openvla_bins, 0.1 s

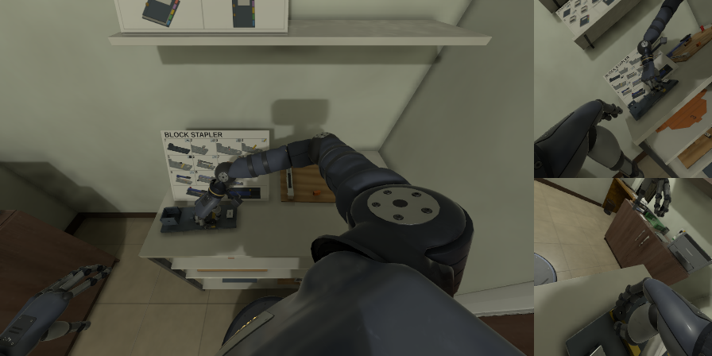R -209 165 680, 0 65 76, -82 43 -37, 22, tips 11 27 124, 25 65 126, 6 63 125, -11 43 56, -22 42 51. L -414 286 427, 7 27 96, -15 95 -26, 96, tips 15 12 123, 21 -106 124, 4 -106 125, -13 -107 122, -28 -104 102. Base. Head -41 49. Camera 1468, 0 -65 -76

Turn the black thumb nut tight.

128 128 128 128 105 102 83 129 128 128 128 129 128 128 129 128 128 128 129 128 128 129 128 128 128 128 128 128 255 128 128 128 128 128 128 128 128 128 128 128 128 128 128 128 128 128 128 128 128
